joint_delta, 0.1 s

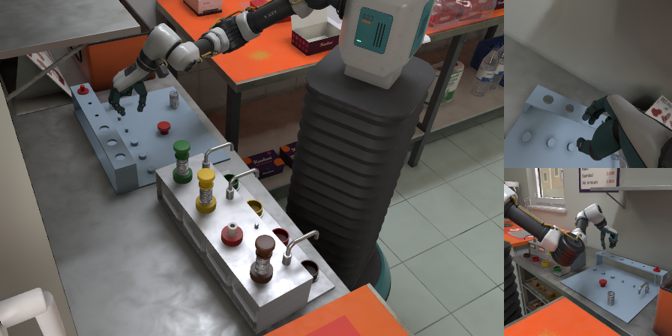R joints 8 51 105 24 -86 50, 444 -523 983, -4 -2 -100, 74 -68 -2, 32, tips 15 23 125, 24 70 125, 6 71 125, -10 40 66, -22 39 60. Torso joints 395. Base. Camera 1294 336 1834, -66 -35 -67, -53 85 7

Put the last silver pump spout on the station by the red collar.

R472523431484539568501t500500500i500500500m500500500r499500500l501500499 B500500500
